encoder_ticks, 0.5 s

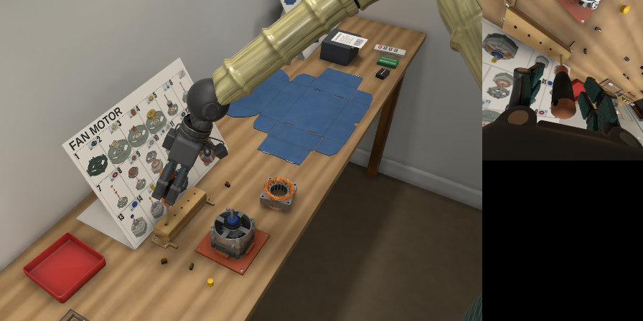R joints 127 42 30 107 -66 -28 21, 779 -245 164, 29 31 -91, -35 91 21, 72. Torso joints 694. Camera 277 323 921, 36 -64 -68, -87 -50 0
3492,2532,2385,3267,1301,1731,2292,72,694

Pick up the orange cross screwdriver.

3518,2386,2327,3193,1472,1590,2612,72,694
